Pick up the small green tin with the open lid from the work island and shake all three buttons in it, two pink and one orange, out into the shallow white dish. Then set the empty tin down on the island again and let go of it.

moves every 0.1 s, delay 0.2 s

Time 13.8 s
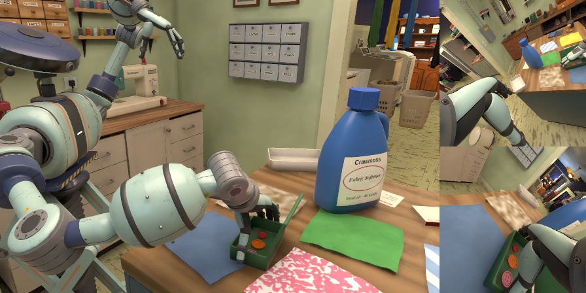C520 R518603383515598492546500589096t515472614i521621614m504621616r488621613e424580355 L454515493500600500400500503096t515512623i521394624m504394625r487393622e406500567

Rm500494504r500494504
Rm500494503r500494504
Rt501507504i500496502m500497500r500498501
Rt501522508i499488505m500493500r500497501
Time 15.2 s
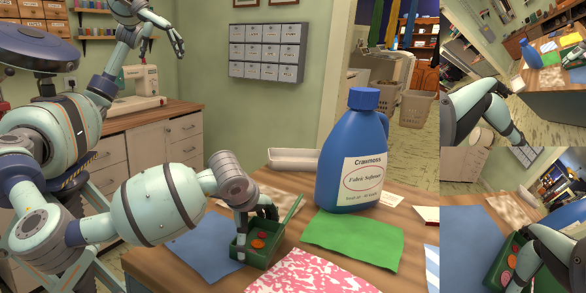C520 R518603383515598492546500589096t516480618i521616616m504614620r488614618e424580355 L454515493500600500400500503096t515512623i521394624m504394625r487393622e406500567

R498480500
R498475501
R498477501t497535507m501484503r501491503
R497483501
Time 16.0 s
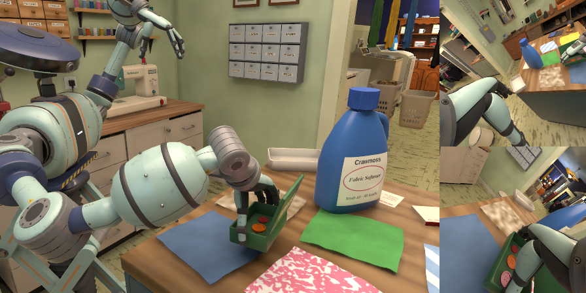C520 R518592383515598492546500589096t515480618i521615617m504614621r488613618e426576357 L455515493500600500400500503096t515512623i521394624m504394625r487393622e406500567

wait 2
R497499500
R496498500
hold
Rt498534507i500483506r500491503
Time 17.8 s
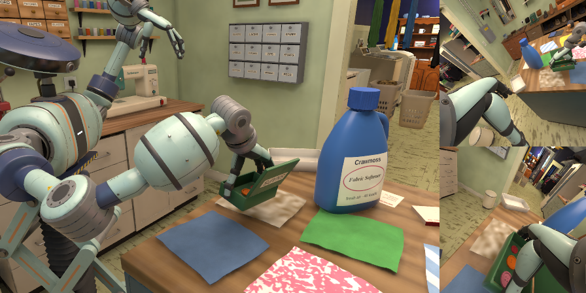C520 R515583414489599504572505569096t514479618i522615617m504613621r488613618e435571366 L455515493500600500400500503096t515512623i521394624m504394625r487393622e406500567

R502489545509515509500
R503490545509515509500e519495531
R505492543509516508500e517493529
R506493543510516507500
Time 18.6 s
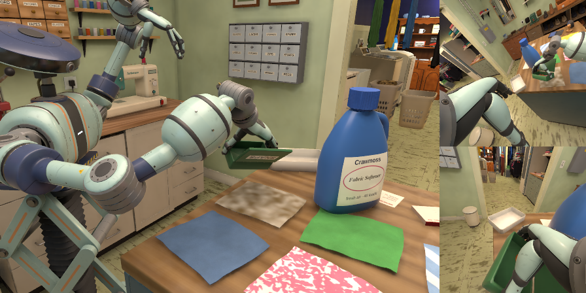C520 R520576452476589539594511533096t514479618i521615617m504613621r488613618e446568383 L455515493500600500400500503096t515512623i521394624m504394625r487393622e406500567

R512497540511515504500
R513497540512516503500
R515498539512516503500t498532507m501483502r501489503
R516499539512516502500e509501532
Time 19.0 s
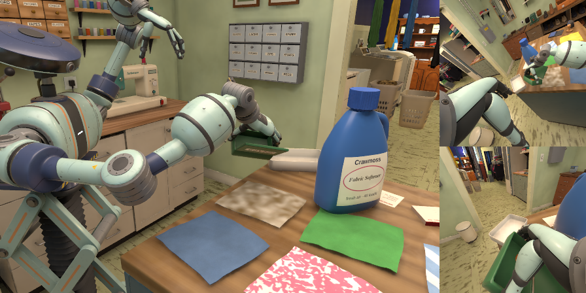C520 R526575468480581556598514516096t514479618i521615617m504613621r487613618e449569391 L455515493500600500400500503096t515512623i521394624m504394625r487393622e406500567

R517500539512516501500e508503533
R518501539512516501500e507505536
R519502539513516500500
R521503538513516499500
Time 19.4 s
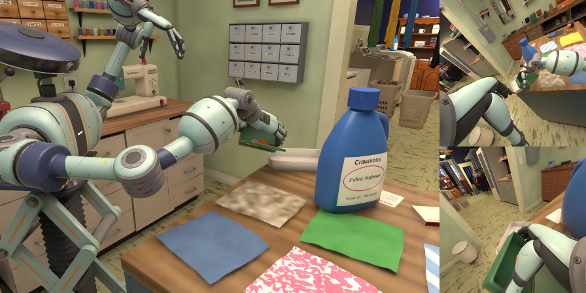C520 R534575485492568573599516496096t514479618i522615617m504613621r488613618e452570400 L455515493500600500400500503096t515512623i521394624m504394625r487393622e406500567

R522504537512516498500
R522503537512516498500
R522504536512515498500e501497552
R521506534510514498500e497489553 Le509504497
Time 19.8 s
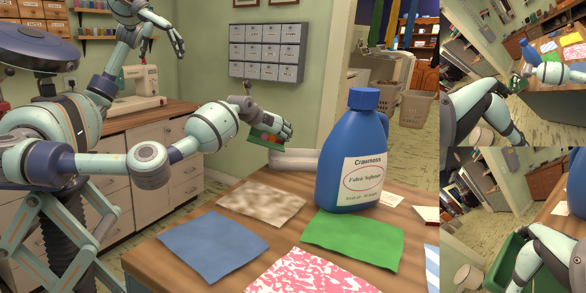C520 R546575504512552585595518475096t514479618i522615617m504613621r488613618e454573418 L455515493500600500400500503096t515512623i521394624m504394625r487393622e406500567

R515503524507511497500t498531507i499485505m501483503e496488547
R507501514505508498500e495492536
R501499504503505499500
R497498499501502499500
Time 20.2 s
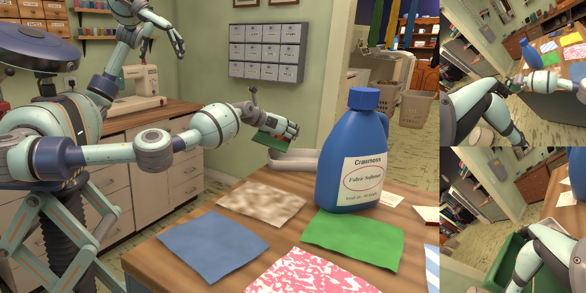C520 R555577516526541587591520463096t514479618i521615617m504613621r488613618e453568432 L455515493500600500400500503096t515512623i521394624m504394625r487393622e406500567

R494498498
hold
Rt498530507i500486505r500489504
R495499498502500499500
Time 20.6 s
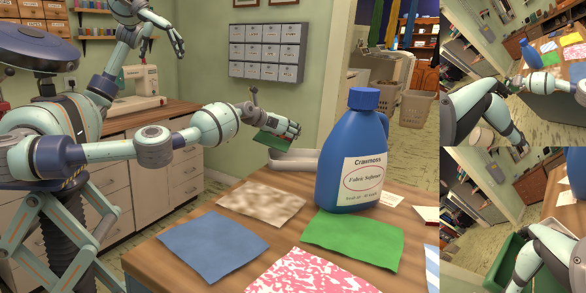C520 R556577516528540587590519462096t514479618i521615617m504613622r488613618e453568433 L455515493500600500400500503096t515512623i521394624m504394625r487393622e406500567

R497499497505500498500
R500499497509500497500e499506511
R502499497512500496500
R502497496515500495500e499511510 Le509503496
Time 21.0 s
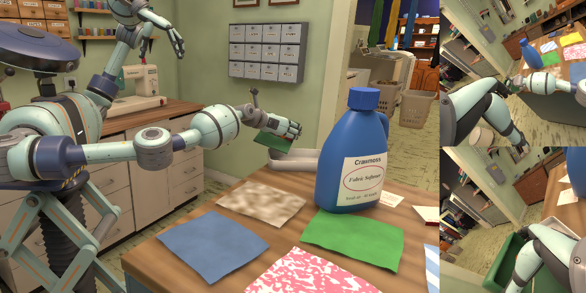C520 R557577516529535589591520463096t514479618i521615617m504613622r487613619e453569432 L455515493500600500400500503096t515512623i521394624m504394625r487393622e406500567

R500497496516499495500e499514510
R498495494516499494500e499515508
R495494492516499494500e499519506
R492493491516499493500e498521502
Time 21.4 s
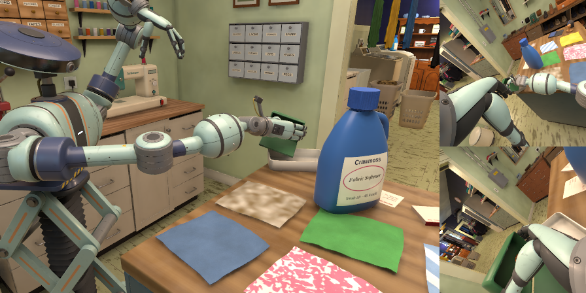C520 R561575515529513595593521469096t514479618i521615617m504613622r487613619e453572433 L455515493500600500400500503096t515512623i521394624m504394625r487393622e406500567

R490490490517500493500e499523503
R488491490515501494500e497526503
R487490491513501494500e496526508
R487490490510502495500e495527511
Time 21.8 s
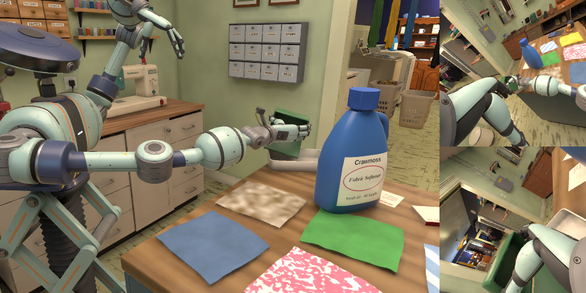C520 R564572512528488595595519475096t514479618i521615617m504613622r487613619e453578433 L455515493500600500400500503096t515512623i521394624m504394625r487393622e406500567

R488491490509502496500e494523513
R488493492507501497500e495515512
R486488500e497502507
R485489502e500498505
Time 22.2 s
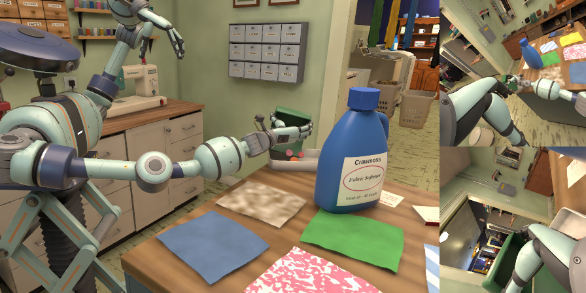C520 R564569509529473592595517475096t514479618i521615617m504613622r487613619e451587436 L455515493500600500400500503096t515512623i521394624m504394625r487393622e406500567

R488492497
R490498492
R488496497
R487492501m500482503
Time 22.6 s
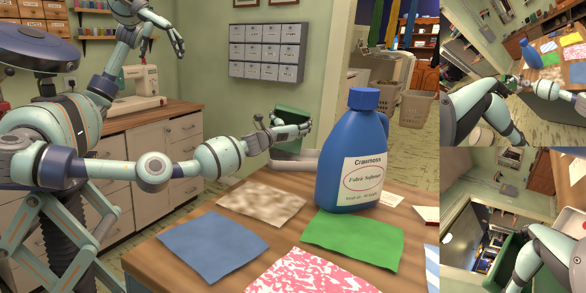C520 R563568509528472592596516476096t514479618i521615617m504613622r487613619e451588436 L455515493500600500400500503096t515512623i521394624m504394625r487393622e406500567

R489494497500501500500
R491501492
hold
R489498495
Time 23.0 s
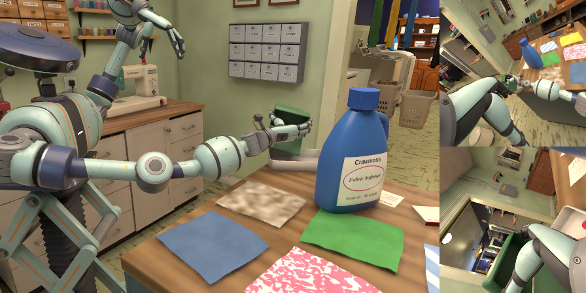C520 R564568510529471591595516475096t514479618i521615617m503613622r487613619e451588436 L455515493500600500400500503096t515512623i521394624m504394625r487393622e406500567

hold
hold
hold
R488494499497500501500
R487495502494500502500
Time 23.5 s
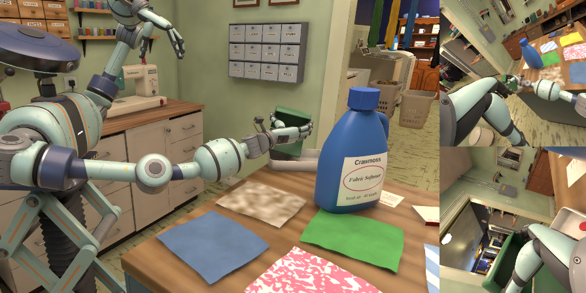C520 R564569509529471591595516475096t514479618i521615617m503613622r487613619e451589436 L455515493500600500400500503096t515512623i521394624m504394625r487393622e406500567

R487495503492499503500
R487498504491499504500
R486499504490500504500
R486499505490500504500
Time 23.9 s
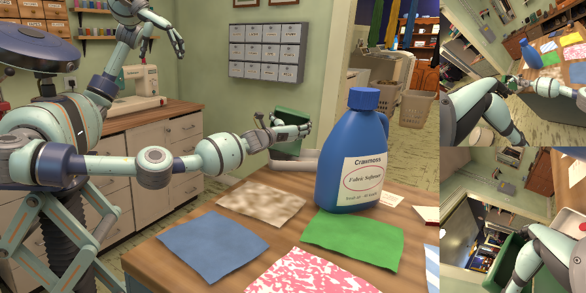C520 R564570511528482594595517475096t514479618i521615617m503613622r487613619e453579432 L455515493500600500400500503096t515512623i521394624m504394625r487393622e406500567

R486501504488500505500
R485503505487500505500
R484502505486500505500e498486511
R482504506484500506500e498493510
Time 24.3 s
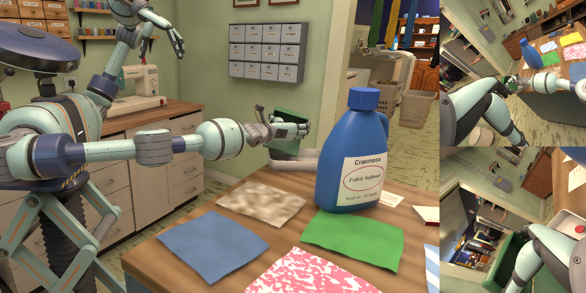C520 R563571513529498596594519472096t514479618i521615617m503613622r487613619e452564433 L455515493500600500400500503096t515512623i521394624m504394625r487393622e406500567

R482505504482502507500i500487504m502482502r501488504e498497508
R478506502481502507500e500498504
R476505499481501506500e500501499
R474502490483497505500t497530507r501491503e502503488
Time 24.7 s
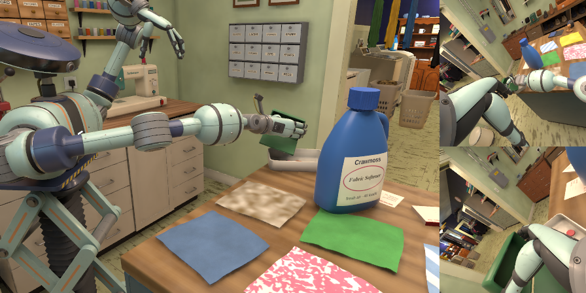C520 R561574516529520594592521467096t514479618i521615617m504613622r487613619e451558435 L455515493500600500400500503096t515512623i521394624m504394625r487393622e406500567

R472499481484493504500e504505477
R469496472486489503500e504507466
R468493466487486503500e501506463
R468493462488484502500e500506464
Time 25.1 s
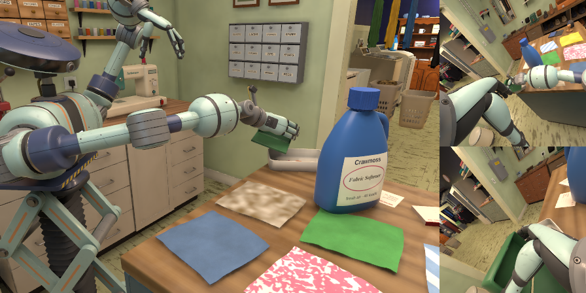C520 R552576511522545587593519467096t514479618i521615617m504613622r488613619e452554427 L455515493500600500400500503096t515512623i521394624m504394625r487393622e406500567

R470493462488483501500e498506468
R472494462488483501500e498507474
R473496462488484501500m500481503e497506478
R475498461488484500500
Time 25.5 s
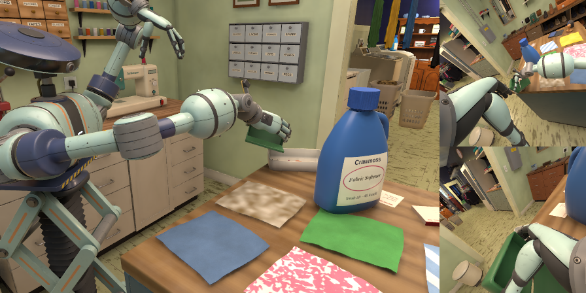C520 R540575495503560580597517484096t514479618i521615617m504613622r488613619e450552407 L455515493500600500400500503096t515512623i521394624m504394625r487393622e406500567

R477498461488483499500
R478499460488483498500
R479500460488484498500
R481500461488484497500
